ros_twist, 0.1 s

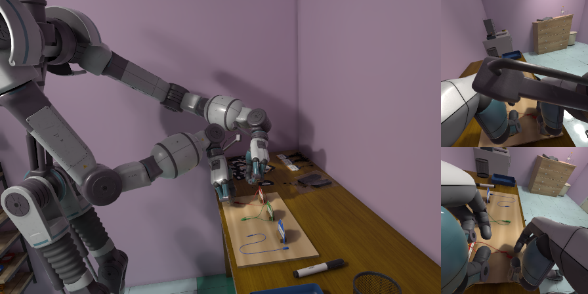R 567 84 23, 31 5 -95, -20 -97 -11, 3, tips 24 41 134, 27 76 136, 8 54 93. L 633 95 79, -31 -16 -94, -30 95 -6, 3, tips 24 -41 133, 27 -75 135, 9 -54 92. Base. Camera 622 -949 535, -8 96 -28, 100 6 -8

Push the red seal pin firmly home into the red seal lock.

right_twist: {linear: {x: 0.009, y: -0.001, z: -0.031}, angular: {x: 0.00, y: 0.00, z: 0.26}}
right_gripper: {position: 0.003}
right_thumb: {thumb_x: 0.000, thumb_y: 0.000, thumb_z: 0.000}
right_index: {index_x: 0.000, index_y: 0.000, index_z: 0.000}
right_middle: {middle_x: 0.000, middle_y: 0.000, middle_z: 0.000}
left_twist: {linear: {x: 0.000, y: 0.000, z: 0.000}, angular: {x: 0.00, y: 0.00, z: 0.00}}
left_gripper: {position: 0.002}
left_thumb: {thumb_x: 0.000, thumb_y: 0.000, thumb_z: 0.000}
left_index: {index_x: 0.000, index_y: 0.000, index_z: 0.000}
left_middle: {middle_x: 0.000, middle_y: 0.000, middle_z: 0.000}
cmd_vel: {linear: {x: 0.000, y: 0.000}, angular: {z: 0.00}}
